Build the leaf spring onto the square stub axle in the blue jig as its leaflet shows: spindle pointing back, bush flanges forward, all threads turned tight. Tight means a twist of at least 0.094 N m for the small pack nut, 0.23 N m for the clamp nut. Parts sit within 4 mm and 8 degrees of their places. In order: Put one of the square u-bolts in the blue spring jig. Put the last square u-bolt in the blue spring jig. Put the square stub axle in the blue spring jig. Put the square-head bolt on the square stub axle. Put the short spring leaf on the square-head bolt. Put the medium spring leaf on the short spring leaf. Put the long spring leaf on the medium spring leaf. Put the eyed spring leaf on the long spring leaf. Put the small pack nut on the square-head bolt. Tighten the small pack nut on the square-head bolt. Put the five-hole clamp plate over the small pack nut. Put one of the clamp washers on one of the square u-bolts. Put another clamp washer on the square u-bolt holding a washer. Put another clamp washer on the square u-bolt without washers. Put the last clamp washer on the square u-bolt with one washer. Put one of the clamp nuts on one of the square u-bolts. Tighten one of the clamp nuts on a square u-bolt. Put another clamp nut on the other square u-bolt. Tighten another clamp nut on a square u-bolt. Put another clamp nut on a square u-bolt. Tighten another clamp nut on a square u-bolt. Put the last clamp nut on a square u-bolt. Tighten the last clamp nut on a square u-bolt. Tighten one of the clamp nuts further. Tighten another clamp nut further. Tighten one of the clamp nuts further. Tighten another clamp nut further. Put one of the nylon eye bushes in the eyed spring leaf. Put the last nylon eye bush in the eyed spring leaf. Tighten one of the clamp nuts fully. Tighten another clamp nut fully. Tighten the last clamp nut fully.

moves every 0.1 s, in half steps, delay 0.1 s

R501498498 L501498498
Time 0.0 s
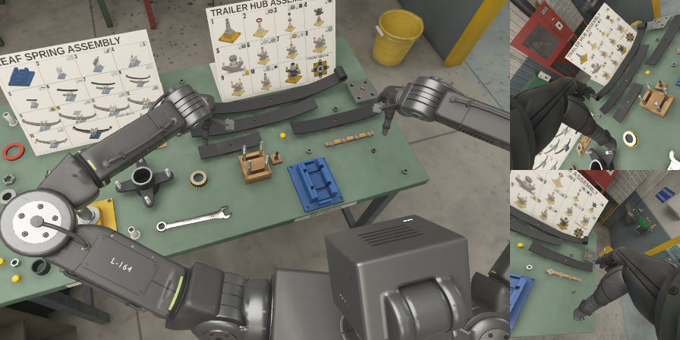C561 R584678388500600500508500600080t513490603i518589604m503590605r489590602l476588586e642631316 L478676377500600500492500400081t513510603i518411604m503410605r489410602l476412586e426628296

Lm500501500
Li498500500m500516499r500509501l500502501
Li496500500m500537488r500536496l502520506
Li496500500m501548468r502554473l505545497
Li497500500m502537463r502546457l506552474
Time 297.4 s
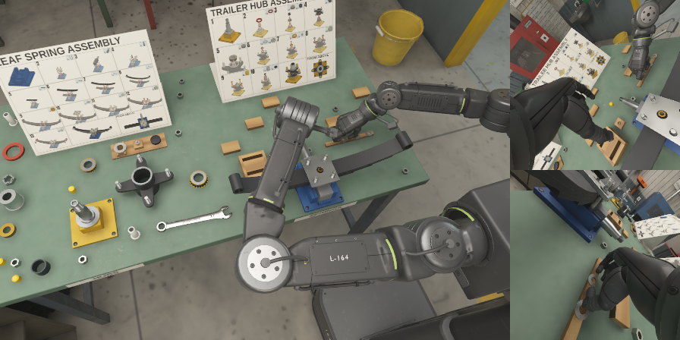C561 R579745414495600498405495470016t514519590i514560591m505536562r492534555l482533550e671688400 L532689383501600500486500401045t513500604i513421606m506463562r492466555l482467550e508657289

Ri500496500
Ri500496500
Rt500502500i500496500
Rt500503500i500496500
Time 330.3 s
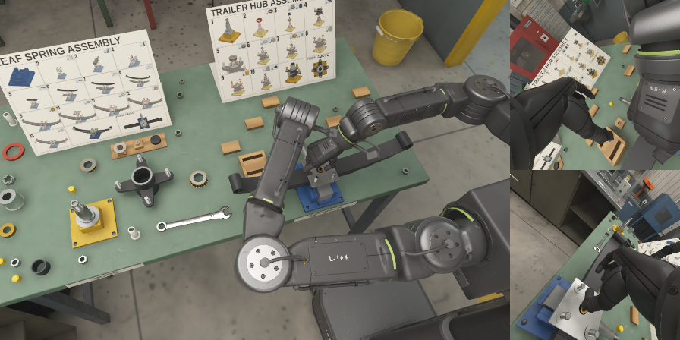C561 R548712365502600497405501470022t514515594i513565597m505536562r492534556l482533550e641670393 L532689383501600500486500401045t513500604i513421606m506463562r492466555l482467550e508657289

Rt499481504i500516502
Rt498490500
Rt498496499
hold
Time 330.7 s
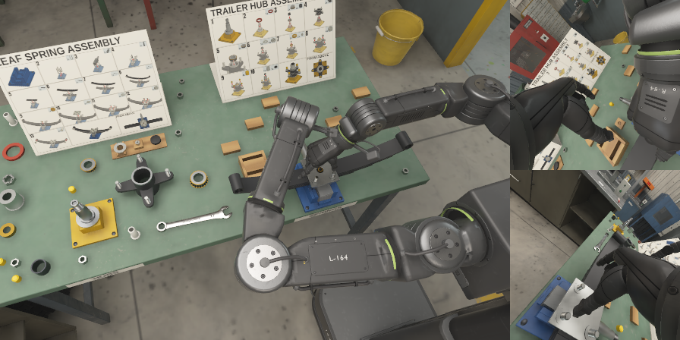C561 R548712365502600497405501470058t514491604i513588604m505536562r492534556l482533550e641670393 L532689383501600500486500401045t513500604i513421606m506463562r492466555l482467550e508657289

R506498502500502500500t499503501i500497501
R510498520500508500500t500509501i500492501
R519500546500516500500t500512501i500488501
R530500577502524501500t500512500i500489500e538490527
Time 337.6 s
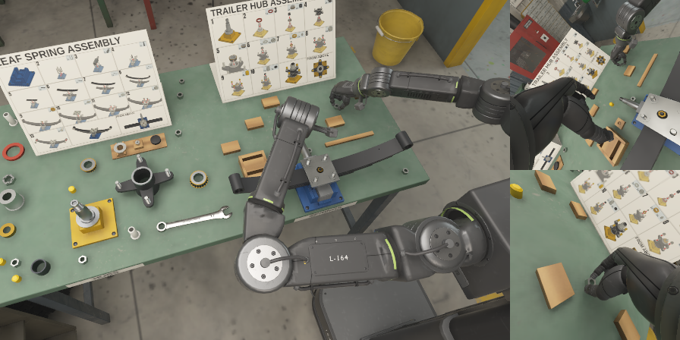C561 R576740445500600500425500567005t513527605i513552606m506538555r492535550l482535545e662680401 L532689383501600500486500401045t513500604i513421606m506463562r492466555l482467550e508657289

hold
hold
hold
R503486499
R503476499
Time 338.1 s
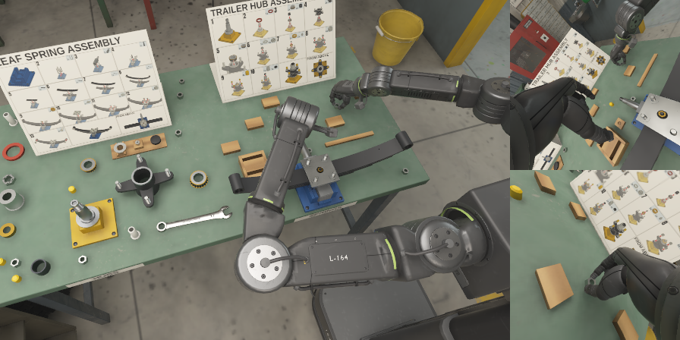C561 R576740445500600500425500567005t513527605i513552606m506538555r492535550l482535545e662680401 L532689383501600500486500401045t513500604i513421606m506463562r492466555l482467550e508657289

R503466497
R503464497
R503472499
hold
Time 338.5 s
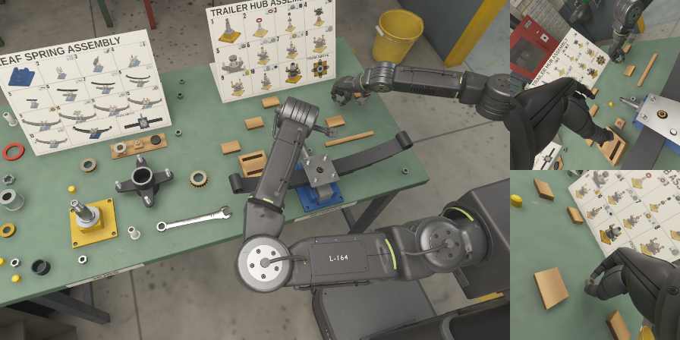C561 R576734445500600500425500566005t513527605i513552606m506538555r492535550l482535545e663677402 L532689383501600500486500401045t513500604i513421606m506463562r492466555l482467550e508657289

hold
hold
hold
B499505500
B497515500
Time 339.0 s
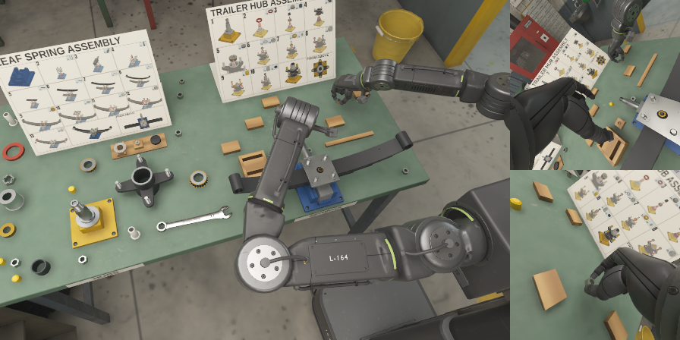C561 R576733445500600500425500567005t513527605i513552606m506538555r492535550l482535545e663677402 L532689383501600500486500401045t513500604i513421606m506463562r492466555l482467550e508657289

B494526500
B492535500
B490543500
B489550500
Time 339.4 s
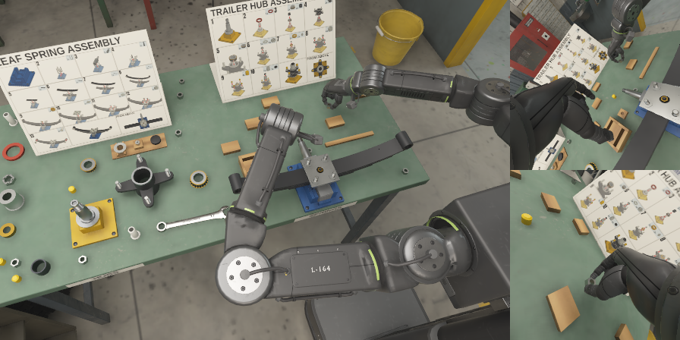C561 R566733439500600500425500566005t513527605i513552606m506538555r492535550l482535545e654677397 L521689376500600500486500401045t513500604i513421606m506463562r492466555l482467550e499657284

B488555500
B487558500
B487559500
R503498497 B487557500
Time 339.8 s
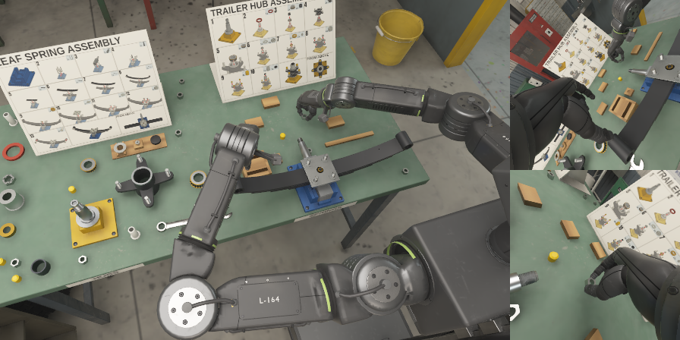C561 R544734427500600500425500567005t513527605i513552606m506538555r492535550l482535545e634677385 L500689364501600500486500401045t513500604i513421606m506463562r492466555l482467550e479657272

B488554500
B489549500
B491542500
B493533500
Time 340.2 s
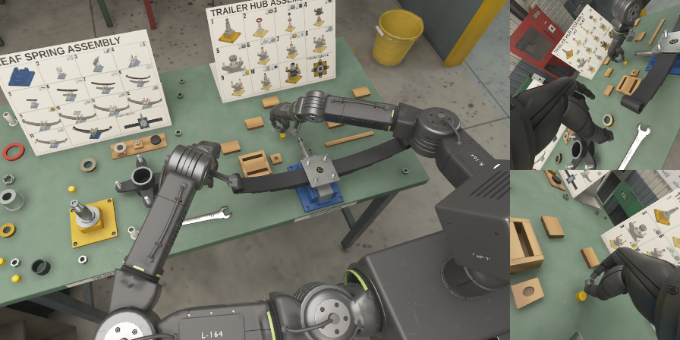C561 R526733416500600500425500567005t513527605i513552606m506538555r492535550l482535545e613677373 L481689354501600500486500401045t513500604i513421606m506463562r492466555l482467550e458657260

B495524500
B497513500
hold
hold
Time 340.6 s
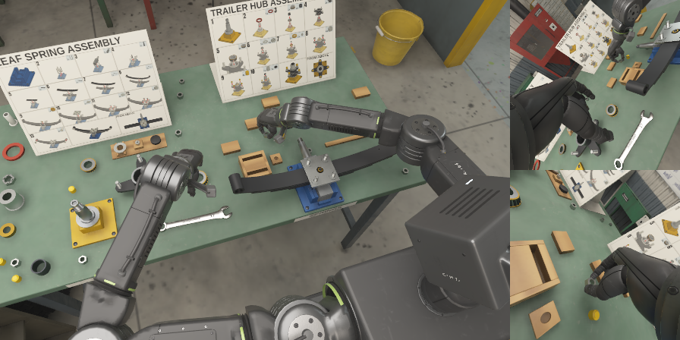C561 R516734410500600500425500567005t513527605i513552606m506538555r492535550l482535545e604677368 L471689348501600500486500401045t513500604i513421606m506463562r492466555l482467550e448657255

hold
hold
hold
hold
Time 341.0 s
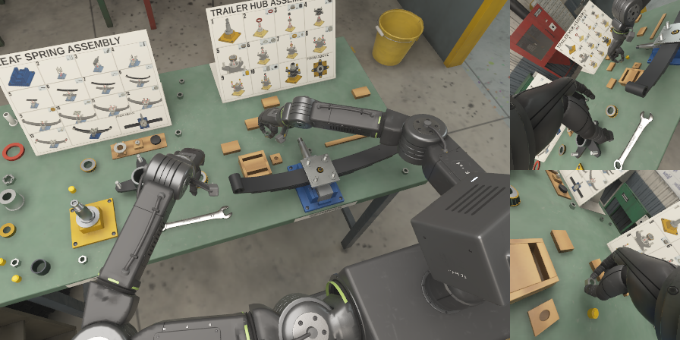C561 R516734411500600500425500567005t513527605i513552606m506538555r492535550l482535545e603677368 L472689348501600500486500401045t513500604i513421606m506463562r492466555l482467550e448657255

hold
hold
hold
hold
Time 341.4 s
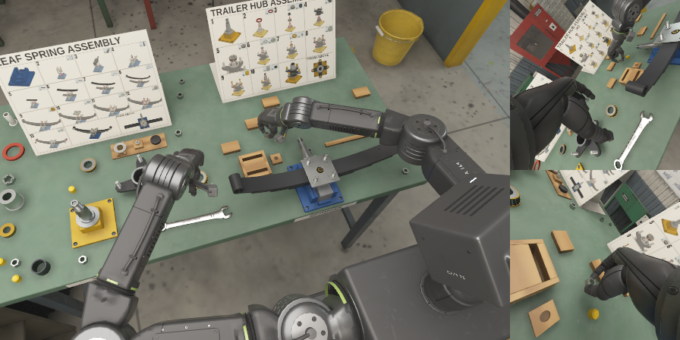C561 R516734411500600500425500567005t513527605i513552606m506538555r492535550l482535545e603677368 L472689348501600500486500401045t513500604i513421606m506463562r492466555l482467550e448657255

hold
R519488487
R540478473
R564466455501500503500
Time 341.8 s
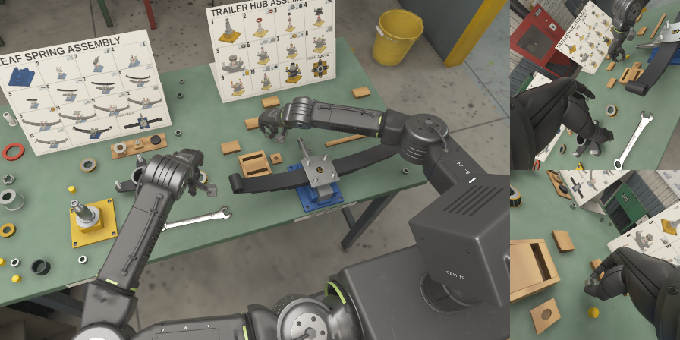C561 R518733410500600500425500567005t513527605i513552606m506538555r492535550l482535545e604676368 L472689348501600500486500401045t513500604i513421606m506463562r492466555l482467550e448657255

R583456444501500504500
R594450435
R599446431499500504500e615472507
R600446429
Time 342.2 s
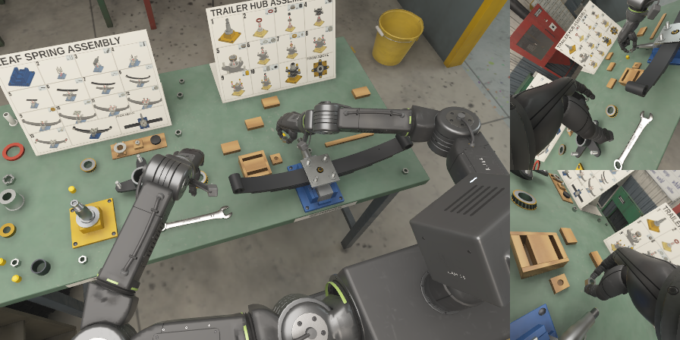C561 R531725400498600502426497567005t513527605i513552606m506538555r492535550l482535545e622674371 L472689348501600500486500401045t513500604i513421606m506463562r492466555l482467550e448657254

R600446429497500503500
R596452434
R588458440t502507498r500501499
R569470453
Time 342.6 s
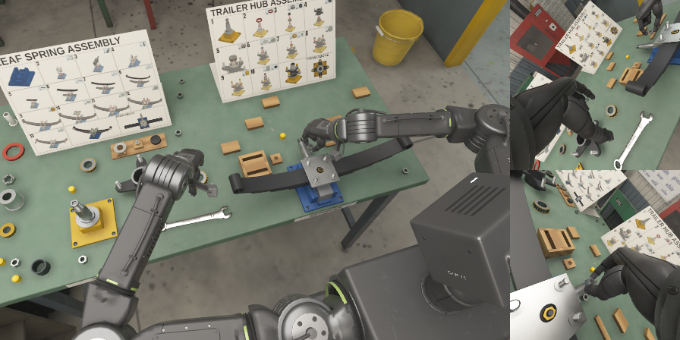C561 R548716388495600502426495567005t513527605i513552606m506538555r492535550l482535545e642669370 L472689348501600500486500401045t513500604i513421606m506463562r492466555l482467550e448657254

R549482463498498499500
R530494478
R516500488500500500500
hold
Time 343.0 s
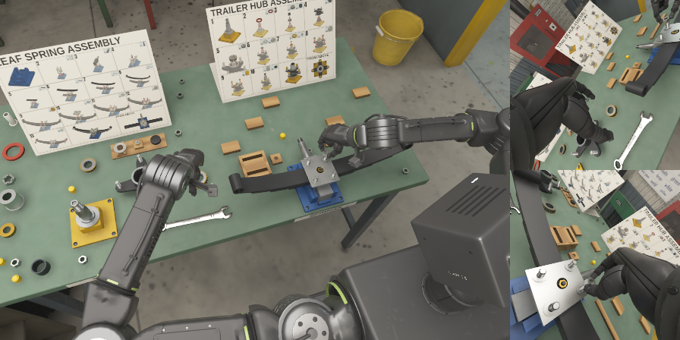C561 R556714382495600501426496567005t514527605i513552606m506538555r492535550l482535545e652668367 L472689348501600500486500401045t513500604i513421606m506463562r492466555l482467550e448657255

R503500497500500500500
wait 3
R504502499501500498500
R504504499501500496500
R504506499t499507498
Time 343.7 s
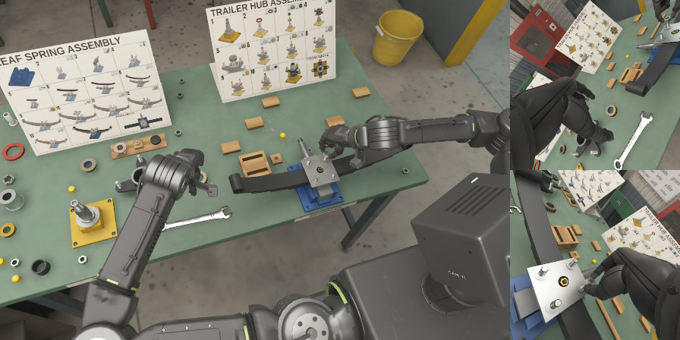C561 R557714382496600501426496567005t514527605i513552606m506538555r492535550l482535545e652668367 L472689348501600500486500401045t513500604i513421606m506463562r492466555l482467550e448657255

R503508499
R501508498
R501508498
R503506499
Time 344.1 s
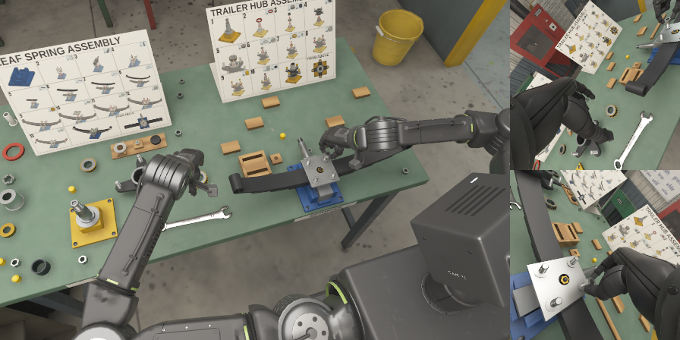C561 R557715382497600502426497567005t513527605i513553606m506538555r492535550l482535545e652669367 L472689348501600500486500401045t513500604i513421606m506463562r492466555l482467550e448657255

R503506499
hold
R503502497502500501500
hold
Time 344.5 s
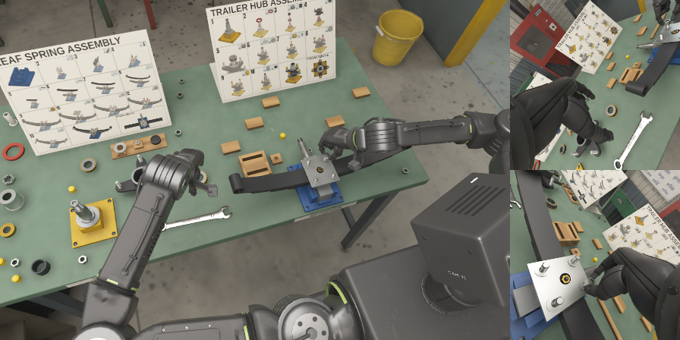C561 R557717382497600501426497567005t513527605i513553606m506538555r492535550l482535545e652669367 L472689348501600500486500401045t513500604i513421606m506463562r492466555l482467550e448657255

hold
hold
R501504498503500503500
R501508498505500506500
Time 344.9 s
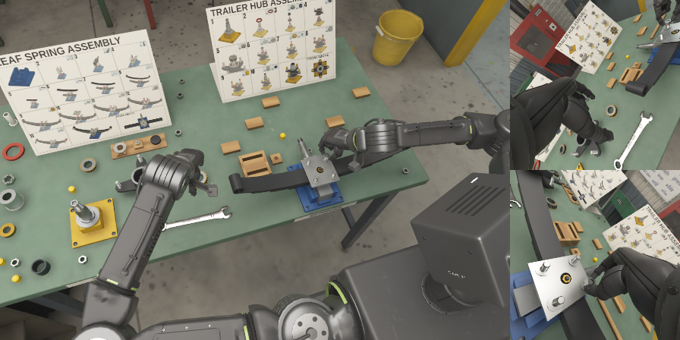C561 R557717382497600502425496567005t513527605i513553606m506538555r492535550l482535545e652669367 L472689348501600500486500401045t513500604i513421606m506463562r492466555l482467550e448657255

R501510498
R503508499
hold
R503502499
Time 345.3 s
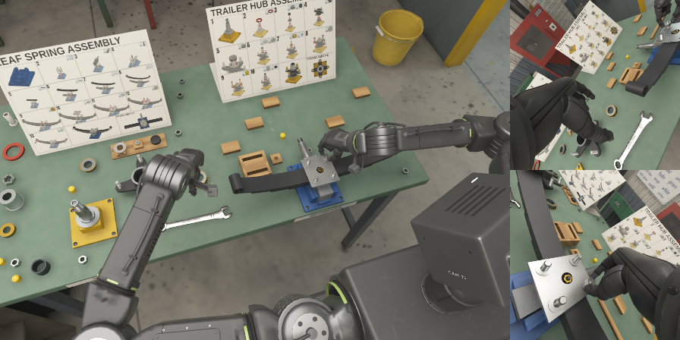C561 R557718382495600504426493566005t513527605i513553606m506538555r492535550l482535545e653671367 L472689348501600500486500401045t513500604i513421606m506463562r492466555l482467550e448657255

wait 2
Rt500502499i500498499m500500501r500500501l500500501
Rt500496500i500504500m500500502r500500502
Rt498495500i501505500m500500503l500500502
Rt494497500i505503500r500500502
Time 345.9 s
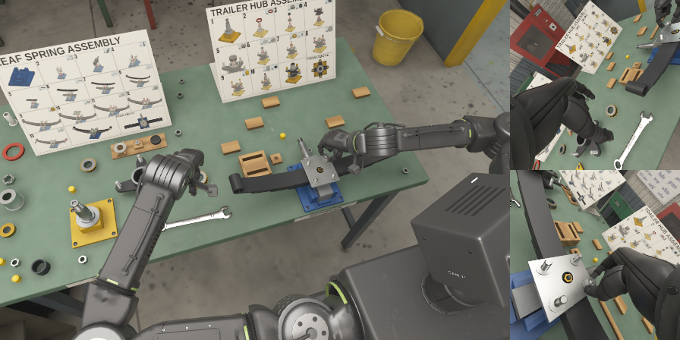C561 R557719382495600504426493566008t513526604i513555606m506537557r492535551l482535546e653671367 L472689348501600500486500401045t513500604i513421606m506463562r492466555l482467550e448657255

Rt490501500i509499500m500500502r500500502l500500502
Rt489505500i511495500
Rt493507500i508494500m500500502r500500502
Rt498507500i502493500l501500501
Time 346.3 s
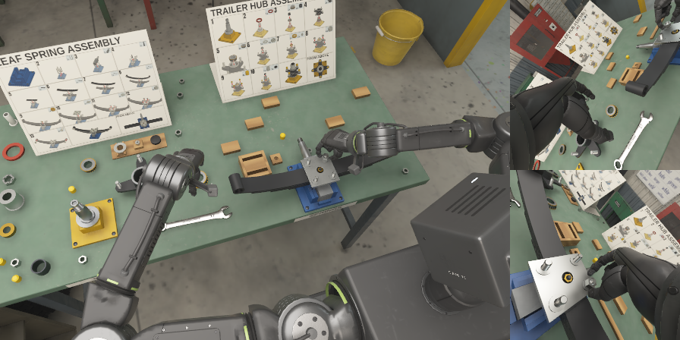C561 R557719382495600504426493566007t502526605i523554606m506537559r492535553l482535548e653671367 L472689348501600500486500401045t513500604i513421606m506463562r492466555l482467550e448657255

Rt504508500i497492499
Rt507508499i495491498
Rt507505500i496495499
Rm500500501
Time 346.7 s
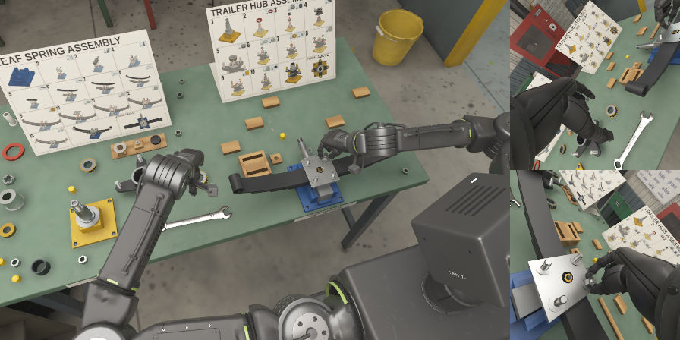C561 R557719382495600504426493566000t502532605i522548606m506537560r492535554l483535549e653671367 L472689348501600500486500401045t513500604i513421606m506463562r492466555l482467550e448657255

Rt508504499i497496498l500499501
Ri496496498
Rt509504498r500500501
Rt509505498i495495498
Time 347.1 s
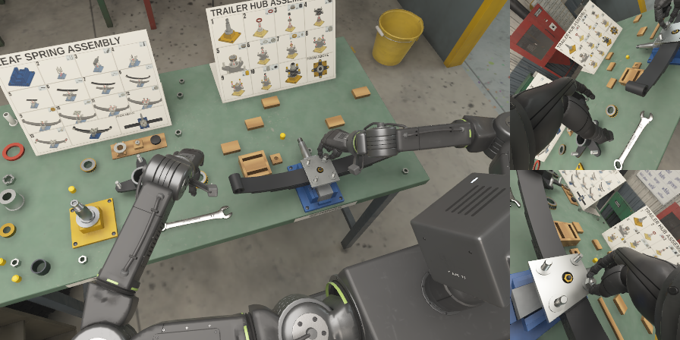C561 R557719382495600504426493566001t505530605i519550606m506537561r492535554l482534550e653671367 L472689348501600500486500401045t513500604i513421606m506463562r492466555l482467550e448657255

Rt509506498i496495498
Ri496494498
Rt506508498
Rt503499500i498501500
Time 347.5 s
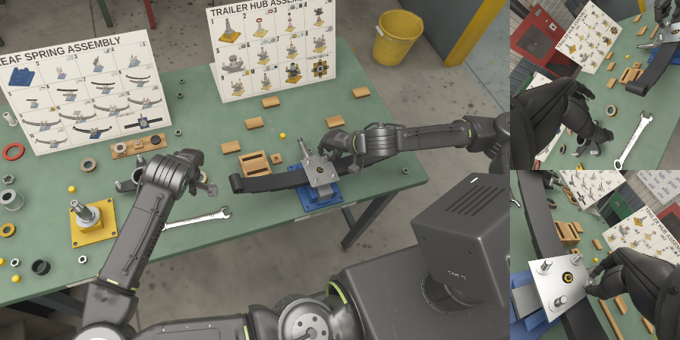C561 R557719382495600504426493566005t511527605i515552606m506537561r492535555l482534550e653671367 L472689348501600500486500401045t513500604i513421606m506463562r492466555l482467550e448657255

Rt502496500i499504500
Rt501496500i499505500
Rt497497500i502503500
Rt492500500i508500500
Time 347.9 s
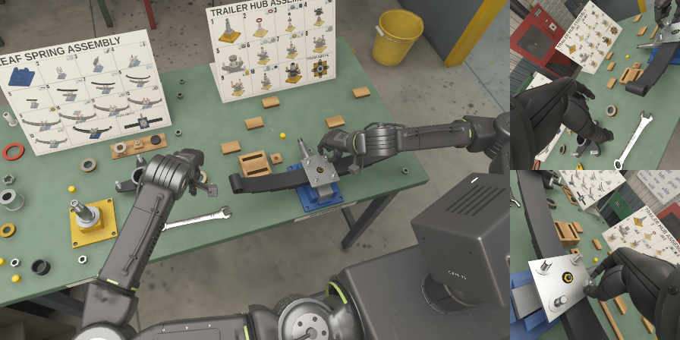C561 R557719382495600504426493566010t513524605i512556606m506538561r492535555l482534550e653671367 L472689348501600500486500401045t513500604i513421606m506463562r492466555l482467550e448657255

Rt488504500i512496500
Rt489506499i511495499
Rt495507499i505494499
Rt502508500i499493499
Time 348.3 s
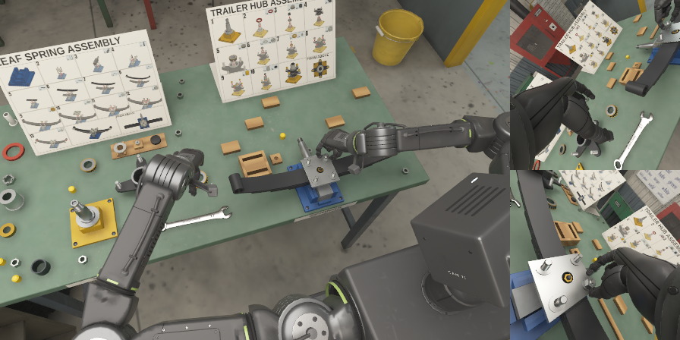C561 R557719382495600504426493566005t501527605i525553606m506538561r492535555l482534550e653671367 L472689348501600500486500401045t513500604i513421606m506463562r492466555l482467550e448657255

Rt506509500i495491499
Rt507506500
R501500498i497496499
Rt507504499i497496498
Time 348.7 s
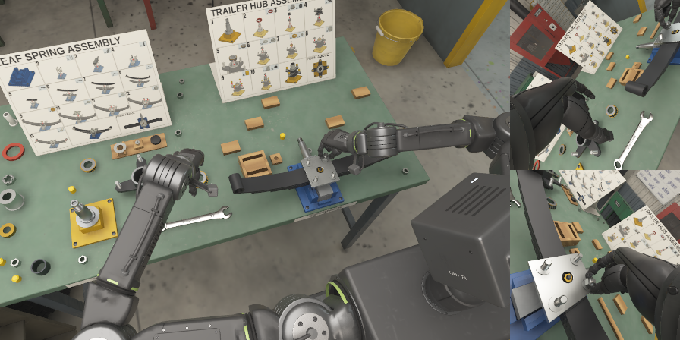C561 R557719382495600504426493566000t503531605i522548606m506538561r492535555l482534550e653671367 L472689348501600500486500401045t513500604i513421606m506463562r492466555l482467550e448657255

Rt507504499i496496498
Rt509504498i496497498
Rt509505498i495496498
Rt509506498i495495498
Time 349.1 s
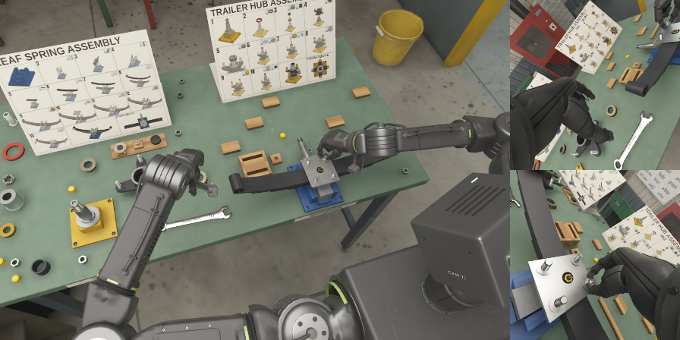C561 R557719382495600504426493566002t505529605i519550606m506538561r492535555l482534550e653671367 L472689348501600500486500401045t513500604i513421606m506463562r492466555l482467550e448657255

Rt509507498
hold
Rt504500500i498501500
Rt503498500i499503500
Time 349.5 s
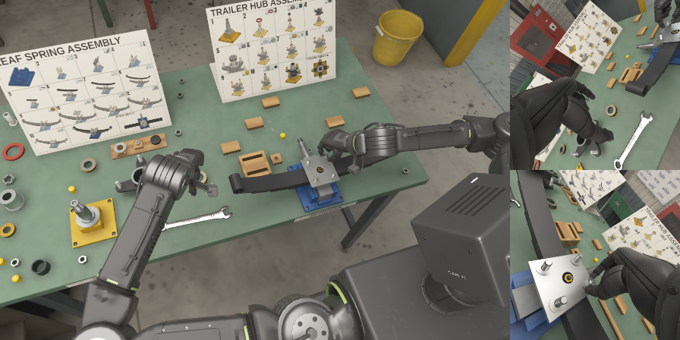C561 R557719382495600504426493566005t511527605i514552606m506538561r492535555l482534550e653671367 L472689348501600500486500401045t513500604i513421606m506463562r492466555l482467550e448657255

Rt502496500i499505500
Rt499497500i500504500
Rt493498500i505502500
Rt488502500i510498500
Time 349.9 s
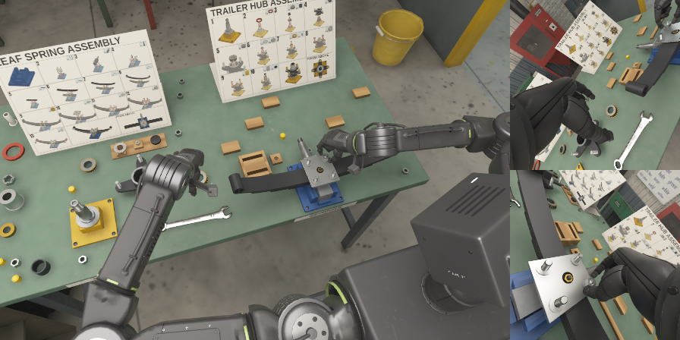C561 R557719382495600504426493566011t513523605i513557606m506538561r492535555l482534550e653671367 L472689348501600500486500401045t513500604i513421606m506463562r492466555l482467550e448657255

Rt488505500i512495500
Rt493507499i508494499
Rt499508499i501493499
Rt505509499i496491498
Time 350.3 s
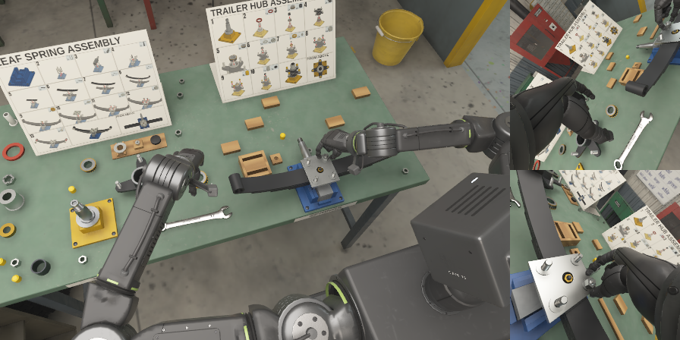C561 R557719382495600504426493566004t500528605i525552606m506538561r492535555l482534550e653671367 L472689348501600500486500401045t513500604i513421606m506463562r492466555l482467550e448657255

Rt507508499i495491498
Rt507505500i496495499
Rt507504500
Rt508504500i497497499
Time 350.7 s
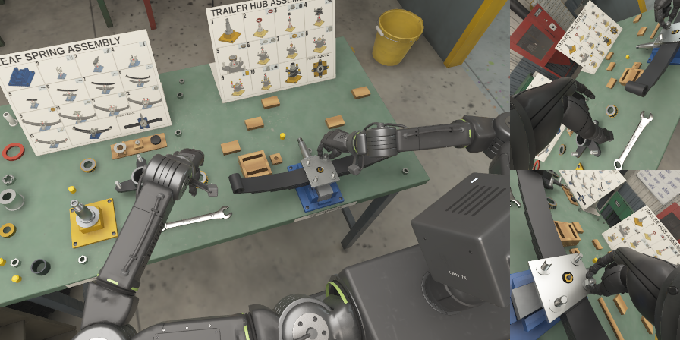C561 R557719382495600504426493566000t502531605i521548606m506538561r492535555l482534550e653671367 L472689348501600500486500401045t513500604i513421606m506463562r492466555l482467550e448657255

Rt508504499i496496498
Rt509505498i496496498
Rt509505498i495496498
Rt509506498i496495498
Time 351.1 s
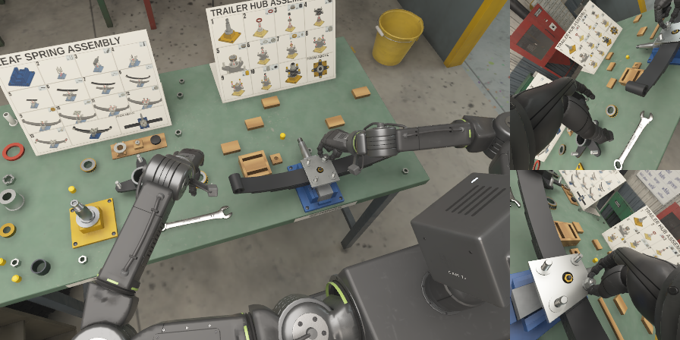C561 R557719382495600504426493566003t507528605i518551606m506538561r492535555l482534550e653671367 L472689348501600500486500401045t513500604i513421606m506463562r492466555l482467550e448657255

hold
Rt506508498
Rt503499499i499502500
Rt503496499i499505500
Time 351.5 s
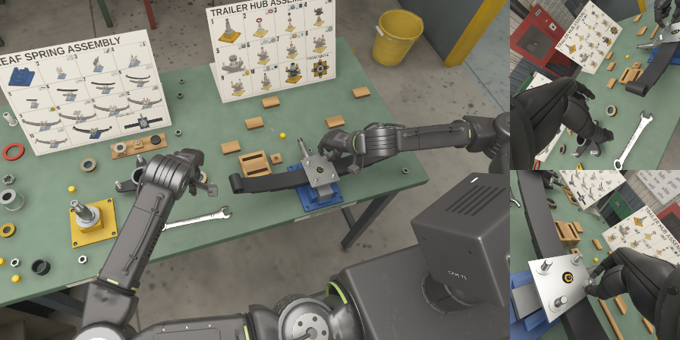C561 R557719382495600504426493566005t512527605i514552606m506538561r492535555l482534550e653671367 L472689348501600500486500401045t513500604i513421606m506463562r492466555l482467550e448657255

Rt502496500
Rt496497500i503503500
Rt490501500i508499500
Rt487505500i511496500
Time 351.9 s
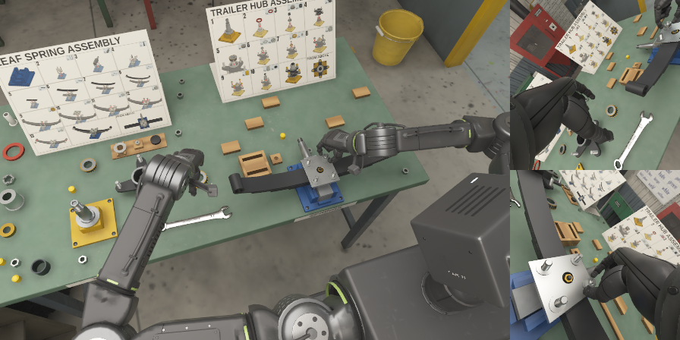C561 R557719382495600504426493566011t512523605i514557606m506538561r492535555l482534550e653671367 L472689348501600500486500401045t513500604i513421606m506463562r492466555l482467550e448657255

Rt490507500i509494500
Rt496507500i504493500
Rt503508500i498492499
Rt506508499i495491498
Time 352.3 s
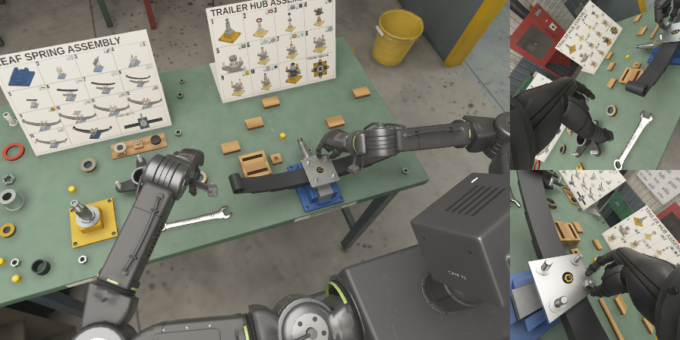C561 R557719382495600504426493566002t500529605i525550606m506538561r492535555l482534550e653671367 L472689348501600500486500401045t513500604i513421606m506463562r492466555l482467550e448657255

Rt508506500i496494499
Ri497496499
Rt508504499i497496498
Ri496496498
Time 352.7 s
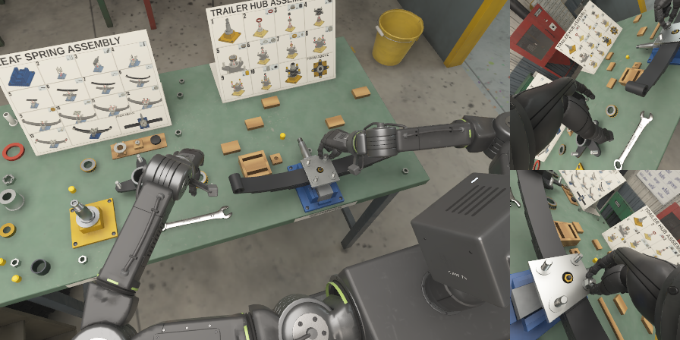C561 R557719382495600504426493566000t503530605i521548606m506538561r492535555l482534550e653671367 L472689348501600500486500401045t513500604i513421606m506463562r492466555l482467550e448657255

Rt509505498i496496498
Rt509505498i496496498
Rt509506498i496495498
Rt508507498i496494498
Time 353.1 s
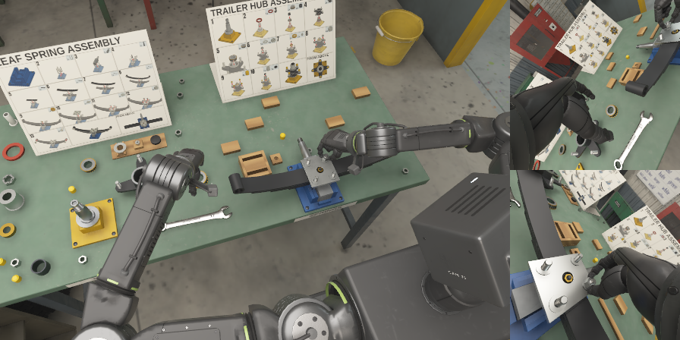C561 R557719382495600504426493566004t508528605i517551606m506538561r492535555l482534550e653671367 L472689348501600500486500401045t513500604i513421606m506463562r492466555l482467550e448657255

hold
Rt504500500i498501500
Rt503497500i499504500
Rt502496500i499505500
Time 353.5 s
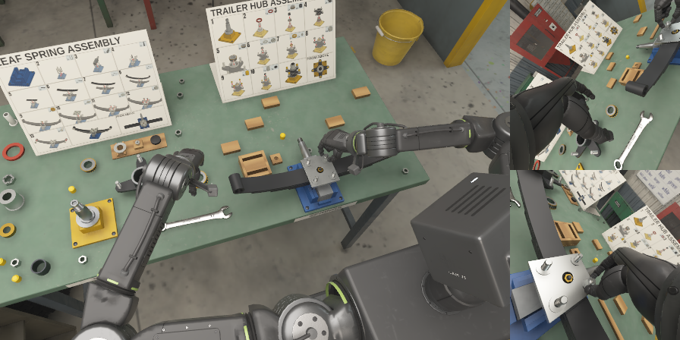C561 R557719382495600504426493566006t512526605i513553606m506538561r492535555l482534550e653671367 L472689348501600500486500401045t513500604i513421606m506463562r492466555l482467550e448657255

Rt498497500i501504500
R503500499t492499500i507501500
Rt488503500i511497500
Rt488506500i511494500
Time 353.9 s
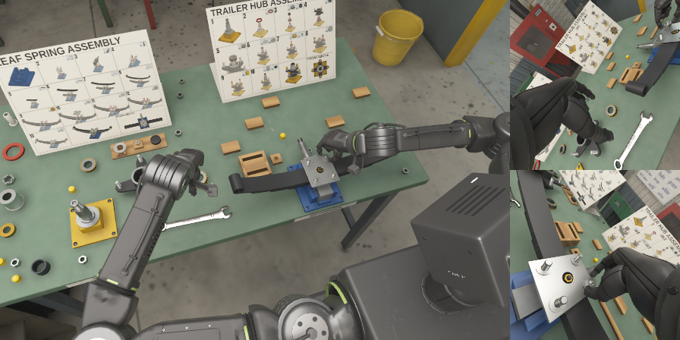C561 R557719382495600504426493566011t509523605i516557606m506538561r492535555l482534550e653671367 L472689348501600500486500401045t513500604i513421606m506463562r492466555l482467550e448657255

Rt494507499i506493499
Rt501508499i500493499
Rt506509499i496492498
Rt506508499i495492498
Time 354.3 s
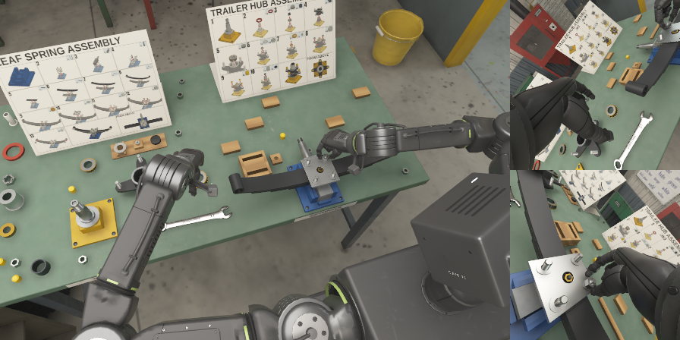C561 R557719382495600504426493566000t501531605i524549605m506538561r492535555l482534550e653671367 L472689348501600500486500401045t513500604i513421606m506463562r492466555l482467550e448657255

Rt507505500i497495499
Rt507504500i497496499
Rt508504499i497496498
Rt509504499i496496498
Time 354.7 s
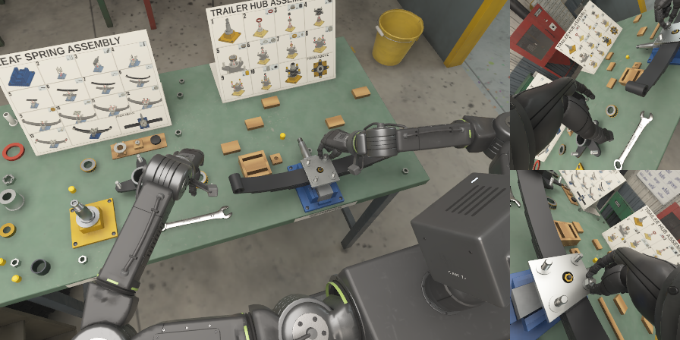C561 R557719382495600504426493566000t503531605i521549606m506538561r492535555l482534550e653671367 L472689348501600500486500401045t513500604i513421606m506463562r492466555l482467550e448657255

Ri495496498
Rt509505498i495495498
Rt509506498i496494498
Ri497494498
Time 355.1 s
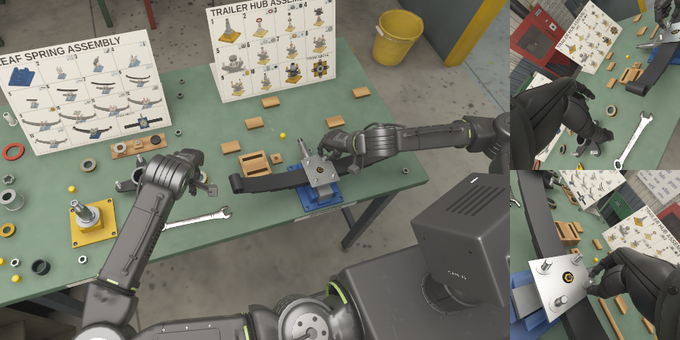C561 R557719382495600504426493566004t508528605i516552606m506538561r492535555l482534550e653671367 L472689348501600500486500401045t513500604i513421606m506463562r492466555l482467550e448657255

hold
Rt503498500i499503500
Rt502496499i499505500
Rt500496500i500505500
